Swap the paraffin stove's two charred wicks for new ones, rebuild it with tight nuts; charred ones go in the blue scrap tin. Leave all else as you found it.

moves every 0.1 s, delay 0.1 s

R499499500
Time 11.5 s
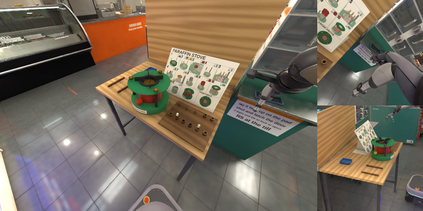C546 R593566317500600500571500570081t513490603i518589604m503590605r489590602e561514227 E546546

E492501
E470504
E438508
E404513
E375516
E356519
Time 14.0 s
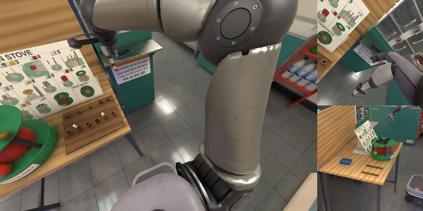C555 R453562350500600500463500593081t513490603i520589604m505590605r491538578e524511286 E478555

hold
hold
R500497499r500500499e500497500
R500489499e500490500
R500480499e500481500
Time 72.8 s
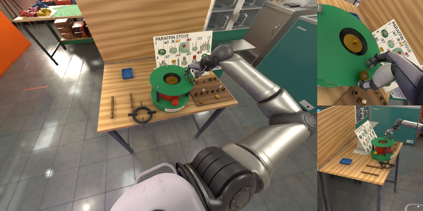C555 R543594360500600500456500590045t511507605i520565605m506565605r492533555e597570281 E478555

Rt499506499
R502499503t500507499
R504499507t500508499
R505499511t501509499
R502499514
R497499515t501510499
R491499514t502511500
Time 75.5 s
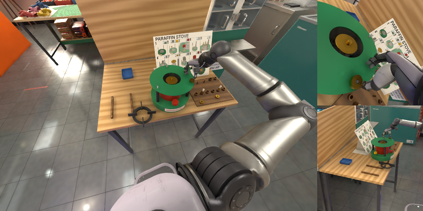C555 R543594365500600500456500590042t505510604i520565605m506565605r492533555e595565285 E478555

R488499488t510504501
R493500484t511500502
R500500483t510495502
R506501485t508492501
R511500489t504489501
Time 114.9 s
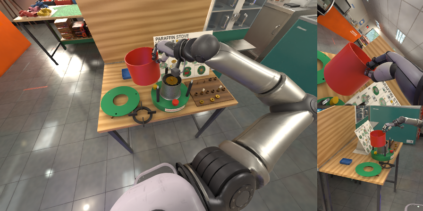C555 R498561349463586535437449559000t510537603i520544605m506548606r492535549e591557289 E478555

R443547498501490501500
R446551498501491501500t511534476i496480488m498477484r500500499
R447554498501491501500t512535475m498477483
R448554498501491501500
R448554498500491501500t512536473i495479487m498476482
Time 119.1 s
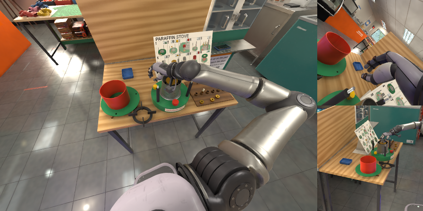C555 R497584351465589529432454557012t512527605i519551605m505552606r492534555e591560290 E478555

R571509504498510497500
R568512504498510497500
R563514504498509497500e510537465
R546517503498507497500e507526472
R529519501
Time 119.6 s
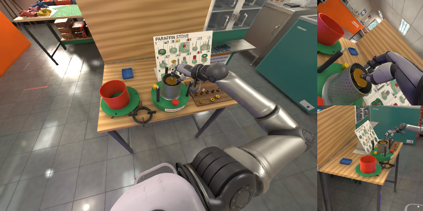C555 R524588352471591531439458567012t512527605i519551605m505552606r492534555e600579274 E478555

R513515501
R505509500
hold
hold
hold
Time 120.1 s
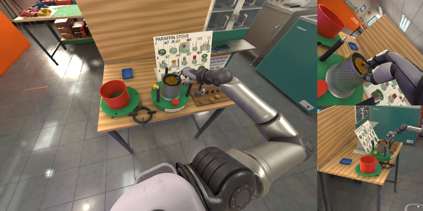C555 R529593353473591531440459569012t512527605i519551605m505552606r492534555e601583269 E478555

hold
R499507500
R498515501
R498520501
R498520500
R499517500
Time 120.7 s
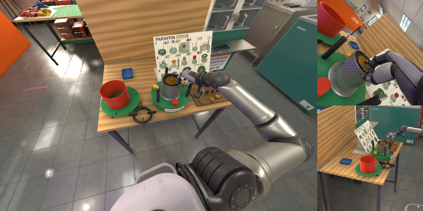C555 R529597353473591531440459569012t512527605i519551605m505552606r492534555e601584269 E478555

R499514499
R499510499
R499505500t500505500i501495500m500495500
R498502501m500494500
R498500502t500505500i500494500m500494500
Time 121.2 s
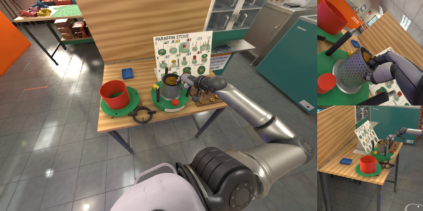C555 R529602353473591531440459569010t512528605i520551606m505551606r492534555e601585267 E478555

Rt500505500i500500499m500500499
Rt500505500
Rt501510496i499493498m500493497
R498499500t504528484i496482493m499482491r500500498
Rt508540468i493474486m498475484
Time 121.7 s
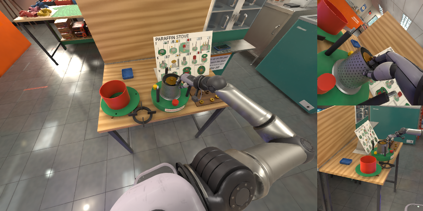C555 R529602353473591531440459569000t512535604i520546605m505547605r492534555e601584268 E478555

Rt509543463i493474484m498475482r500500497
Rm498475482
Rt509541465r500500498
Ri493474484r500500498
Rr500500498
hold
Rm497475481r500500498
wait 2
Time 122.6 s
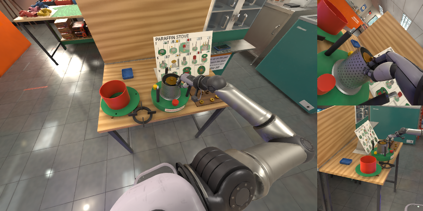C555 R528602353474591531440460569000t512537603i520545605m505545605r492534550e601584268 E478555

Rr500501498
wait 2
R499493499502501501500
R499487499503501503500r500501500
R499480499
R499478499
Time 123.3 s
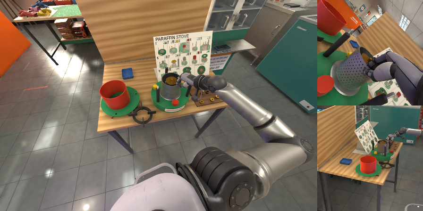C555 R528600353472591532441458569000t512537603i520544605m506545605r492535547e601584268 E478555

R499481500
hold
hold
hold
hold
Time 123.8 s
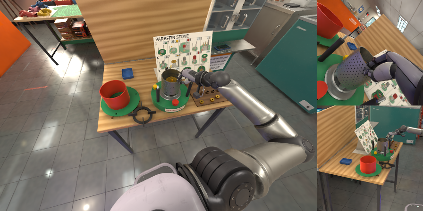C555 R528595354472590533442456569000t512537603i520544605m506545605r492536547e601584268 E478555

R499499499
R499497499
R499484499
R499468499
R499448500
R498436499501499500500m497474480
R492433494501496500500
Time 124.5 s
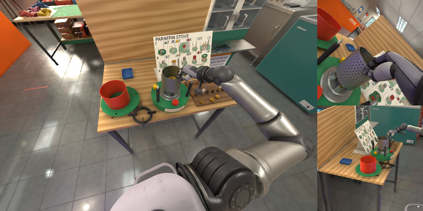C555 R528587353471590533442456569000t512537603i520544605m506545605r492536547e601582270 E478555

R484440487501491501500
R473458477501485502500
R464477470502480502500
R458491466502476503500
R455498464502475503500
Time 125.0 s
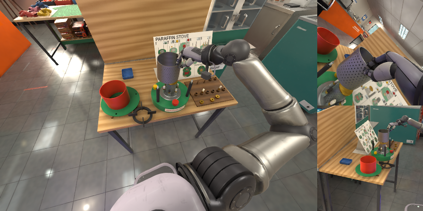C555 R522567348466589530434455560000t512537603i520544605m505545605r492536547e599574277 E478555

R455501463502474503500
R455504463502474503500
R458516466502475503500
R462531470501478503500
R470550476501483503500
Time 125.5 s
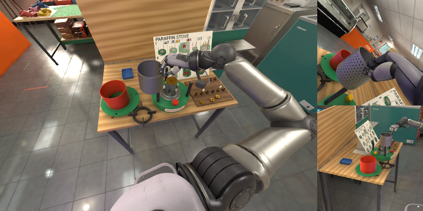C555 R504568334455587519419451533000t512537603i520544605m505545605r492536547e598570280 E478555

R477563482500488502500
R483570486501491502500
R486571488501492501500
R490563491
R493553494500496500500t509540466
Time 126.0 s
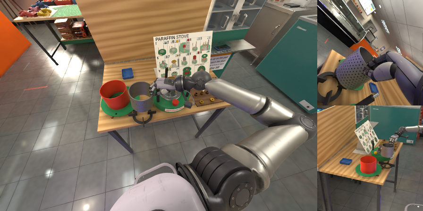C555 R495591326450586511416449517000t512537603i520544605m505545605r492536547e598572280 E478555

R497539496
R499528498t507533478i495480489m498479486
R500516498t502513495i498493497m499492496
R500508499t500499500i500501500m500501500
R500502499t500499500i500502500m500502500
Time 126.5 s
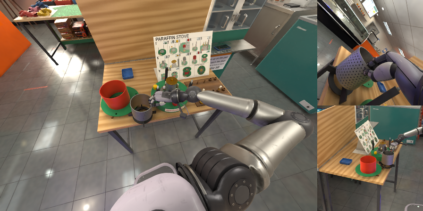C555 R493607325450586509415449514000t512536603i520545605m505545605r492536547e597572281 E478555

Rt500498499i500503499m500503499
Rt500498499i500503499m500503499
Ri500503500
Ri500501501
Rt500498501r500499504
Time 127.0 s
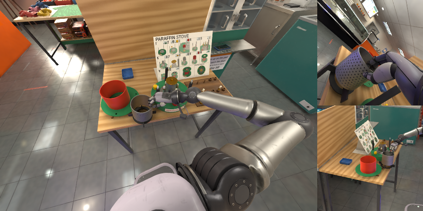C555 R493608325449586509415449514005t512532603i520549605m505550605r492536547e598573281 E478555

R499498500t501498501
R499487500t501498501m500499500r500499505
R500473501i500501500r500499504
R504458507499503497500t500499501r500499504
R510450516497506494500t500495501i500505500m500505501
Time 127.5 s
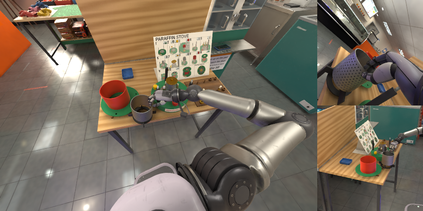C555 R493604325449586509415449514007t513530604i520549605m505550605r492534553e598573281 E478555

R516453528495510490500t500486500i500513500m500513500
R522461537494513487500t500479500i500520500m500521500
R525472542494515485500t500475500i500525500m500525500
R526481544493516484500t500478500i500522500m500522500
R527489545493516483500
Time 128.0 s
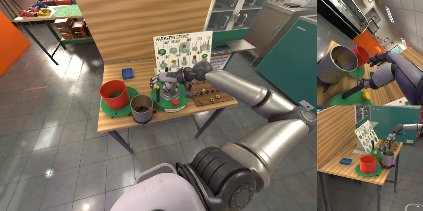C555 R501588337464593509412463529056t513506605i520575606m505575606r492534555e596568283 E478555

R526494546493516483500i500505499
R527497546493516483500
R526499545493516483500
R525500543494515484500
R523503539494514485500
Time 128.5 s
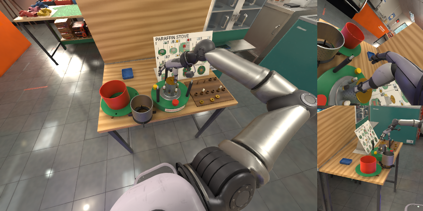C555 R513587355487599504415487551075t513495605i520583605m505584605r492534555e591558290 E478555

R517509529496510489500
R510514518498507493500
R504512508
hold
R500502500
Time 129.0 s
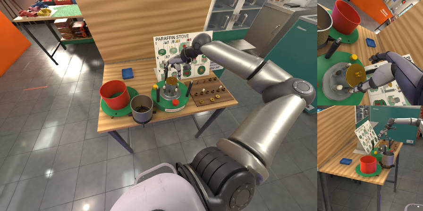C555 R519591364499600500421500561076t513495605i520583605m505584605r492534555e586552295 E478555

hold
hold
R499509498
R499519497
R499526497
R500527498t500503500i500495500m500496500
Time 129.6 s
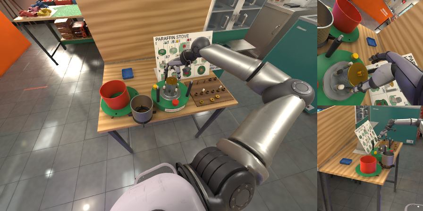C555 R519594364500600500421500561076t513495605i520583605m505584605r492534555e586553295 E478555

R499523498t500504500i500494500m500495500
R499519499t500504500i500495500m500495500
R499513499t500503500i500494500m500495500
Rt500504500i500494500m500495500
Rt500501500i500494500m500495500
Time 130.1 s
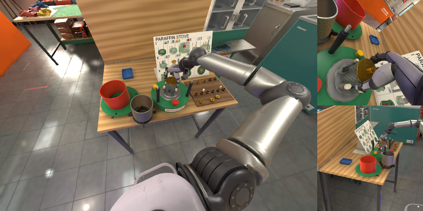C555 R519603364500600500421500561063t513500605i520575605m505577605r492534555e587556295 E478555

Rt500498500i500500501m500495500
Ri500501500m500495500
Rt500503500i500498500m500499500
Rt500511501i500494500m500496500r500500499
Rt501517500i499491500m500493499r500500497
Rt501517500i499490500m500491499
Ri499489499m500491498
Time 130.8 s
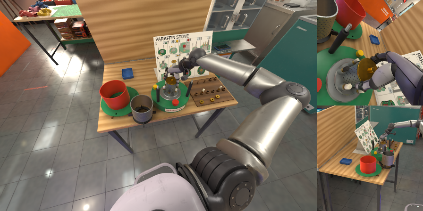C555 R519603364500600500421500561057t512503605i520573605m505573605r492534554e587556295 E478555

R500497499m500490498r500500498
R500489499r500500498
R500479499t501516500m500492499r500500498
R499468499
R499464498r500500498
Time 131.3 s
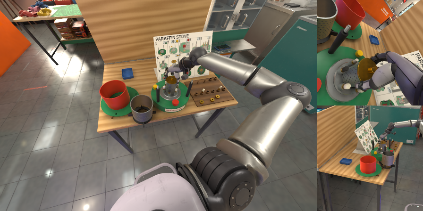C555 R519601364500600500421500561056t513503605i520572605m505572605r492534551e587555294 E478555

R499466499
R499472499
R499481499r500501499
hold
hold
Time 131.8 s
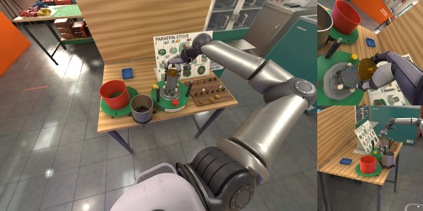C555 R519589364500600500421499561056t513503605i520571605m505572605r492534549e586552294 E478555

Rr500501499
hold
hold
R505489503500502500500
R513482507500505500500
R529483517500510500500
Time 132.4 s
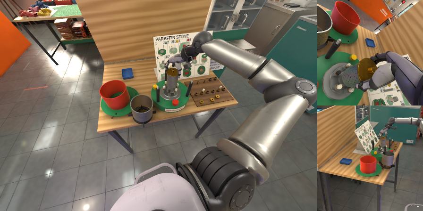C555 R519588364500600500421500561056t513503605i520571605m505572605r492535547e586551294 E478555

R543492526500516499500
R554503532500520499500e506510497
R559511535500522499500
R559518535500522500500
R558524534500521500500
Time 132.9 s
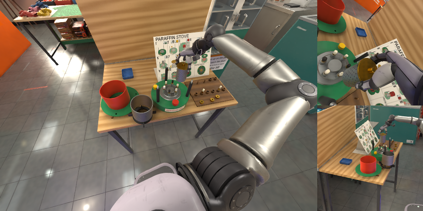C555 R535586374500600500435500576056t513503605i520571605m505572605r492536547e587553293 E478555

R557528533500521500500
R557530533500521499500
R557530533500521499500
R555531532500520499500
R546536528501517499500
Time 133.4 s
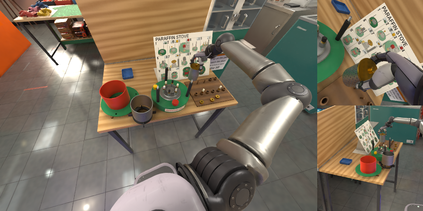C555 R558597387500600499459501591056t513503605i520571605m505572605r492536547e586556295 E478555

R535542521501513499500t500516499r500501499
R521541513501508499500
R511537506
R504528502
R500522499t500512500i500494500m500494499
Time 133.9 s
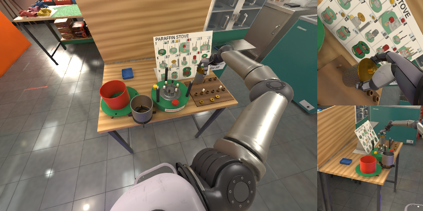C555 R572611395500600499475501597056t512503604i520571605m505571605r492536546e582559300 E478555

R499514499t500504500i500498500m500498500
Rt500499500i500501500m500501500
R499502499t500498500i500502500m500502500
Rt500497500i500503500m500503500
Rt500497500i500504500m500504500
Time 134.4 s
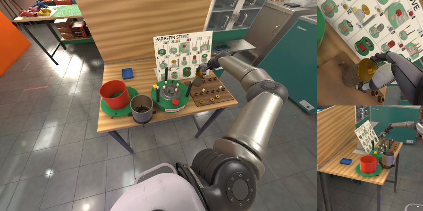C555 R572618396500600500475500597060t512500604i520573605m505573605r492536546e582561301 E478555

Rt500493500i500511500m500510500r500499504
Rt500496500i500509500r500497505
Rt500499500r500498506
R499497499r500499505
R499485499r500500504
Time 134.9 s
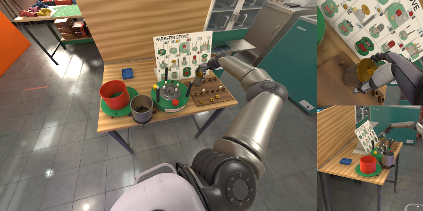C555 R572618396500600500475500597076t512494604i520584605m505583605r492534551e582561301 E478555

R498470498
R493454494500499500500e506490492
R485445488500498500500t500505500i500494500m500495500
R472447478500495500500t500513500i500487500m500488500
R460455469500493500500i500487500m500488500
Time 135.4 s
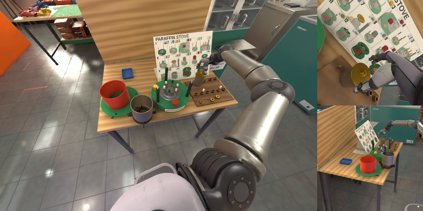C555 R571607394500600499474500597073t512496604i520582605m505582605r492534555e584558298 E478555

R450464462500492500500t500511500i500487500m500488500
R446468459500491500500t500512500i500487500m500488500
R444470458500491500500t500512500i500488500m500488500
R444472458500490500500t500510500i500495500m500495500
R443479457500490500500t500503500i500496500m500495500
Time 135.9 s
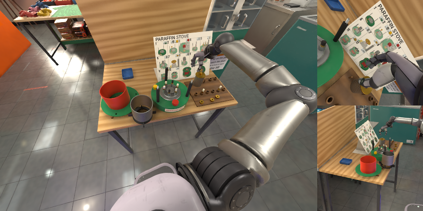C555 R555593383500600500466500594037t512513605i520562605m505564605r492534555e589556291 E478555

R442488457499490500500t500503500
R443504457499490500500m500498500
R446519459499491500500t501509498i499496499m500496499r500500499e501507501
R449529462500491501500t501503500i500499500m500498500r499500500e501507501
R454531465500492501500t500499500i500501500m500500501r500500501e499505503
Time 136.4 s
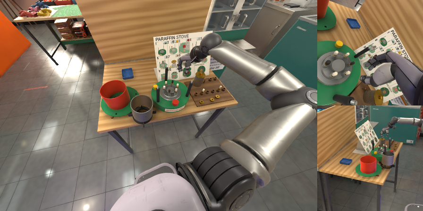C555 R531589365501600500453500588021t512522604i520556605m505557605r492534555e591555289 E478555

R463526472500493501500m500501501r500500501
R472519478m500501500
R483511487
hold
hold
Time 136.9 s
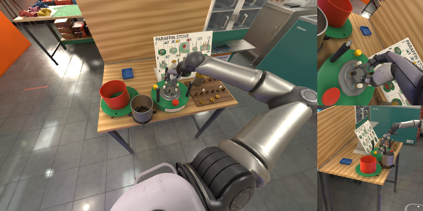C555 R517599355500600500446500584023t512522604i520557605m505557605r492534556e590556290 E478555

hold
R499500499
hold
R499501499500499500500
R499509499
R499518499
R499526500
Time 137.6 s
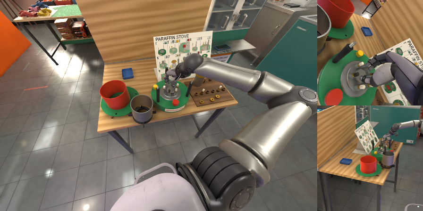C555 R516600354500600500445500584023t512522604i520557605m505557605r492534556e590556291 E478555

R500528500t500504500i500497500m500496500
R500525499t500505500i500496500m500495500
R499520499i500496500m500495500
R499513499t500504500i500496500m500495500
Rt500504500i500496500m500495500
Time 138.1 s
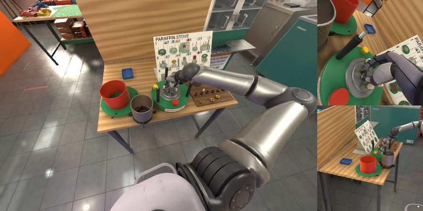C555 R516609354500600500445500583016t513525604i520554605m505553605r492534556e590558291 E478555

Rt500504500i500496500m500495500
Rt500504500i500496500m500494500
Rt500499500i500496500m500499499
Ri500495500m500500499
Ri500495500
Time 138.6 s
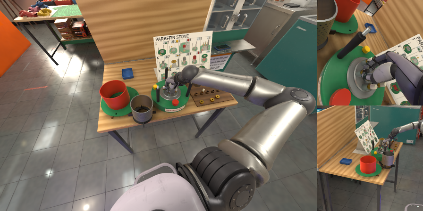C555 R516611354500600500445500583007t513529605i520548605m505547606r492534556e590558292 E478555

Rt500505499i499500499m500497499
Rt501510497i499499498m500495498r500500498
Rt501513496i499498498m499494498
R499498499t501511497i499496499r500500497
R499489499
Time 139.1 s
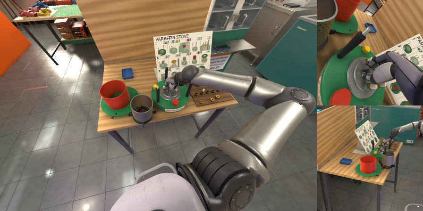C555 R516612354500600500445500583005t513530604i520546605m505547605r492534554e590558291 E478555

R499479499t500508497m500494497r500500498
R500467500r500500498
R500459500
R500455499t500509497r500500498
R499454499
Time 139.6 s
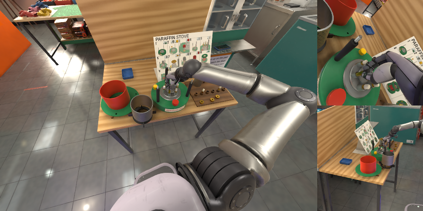C555 R516603354500600500445500583004t513530604i520546605m505547605r492534551e590556291 E478555

R499461499r500500498
R499470499
R499482499
Rr500501499
hold
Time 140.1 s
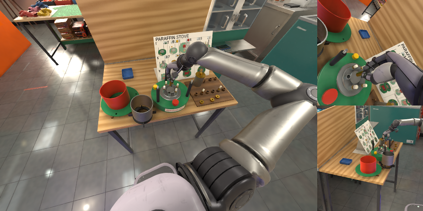C555 R516590354500600500445500583004t513530604i520546605m505547605r492534549e589552290 E478555

hold
Rr500501499
hold
B501500501
B505503510
B514509527
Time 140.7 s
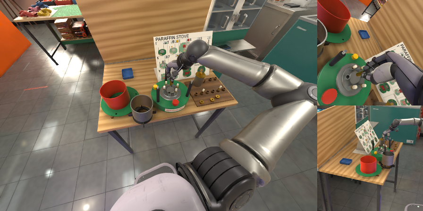C555 R516589354500600500445500583004t513530604i520546605m505547605r492536547e589552290 E478555

B523516545
B530521558
B533524564
B532523563
B528520555
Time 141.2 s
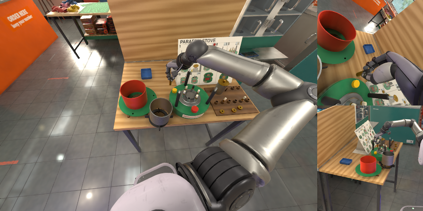C555 R516589354500600500445500583004t513530604i520546605m505547605r492536547e585552293 E478555

B520514540
Rt499509498 B511508521
hold
hold
hold
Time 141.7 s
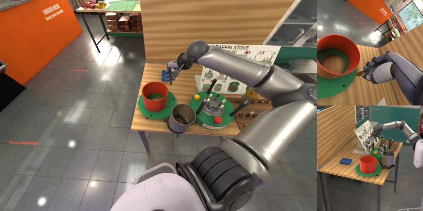C555 R517589354500600500445500583004t512529604i520546605m505547605r492536547e590552289 E478555

hold
hold
hold
hold
R500504513502503501500
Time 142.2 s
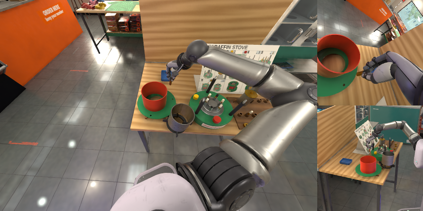C555 R516589354500600500445500583004t512530605i520546605m505547605r492536547e589552290 E478555

R501509528504507501500
R501516546506512502500
R502522557508515502500
R503526564509517503500t500511496i499496498
R503528567510517503500t500512496i499495498m500493497
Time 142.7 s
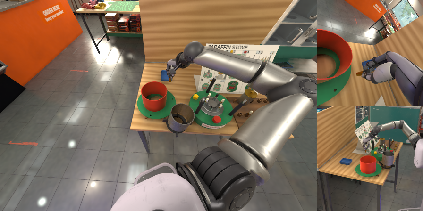C555 R517593366498600505454495588004t512530605i520546605m505547605r492536547e585549294 E478555

R503529568511517503500t500513495e465499530
R502530568511517503500e461504532
R502530568511517503500m499492496e457509533
R502530568511517503500e453514533
R502529565510517503500e451521532
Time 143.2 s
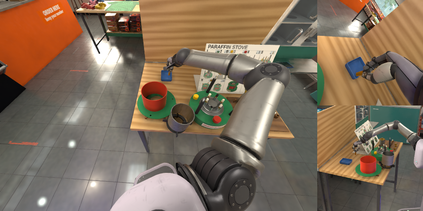C555 R518603390497599516473483595003t512530604i520545605m506547606r492536547e571548305 E478555

R502527560510516503500
R501521549508513502500
R500515536507509502500
R500508521504506501500
hold
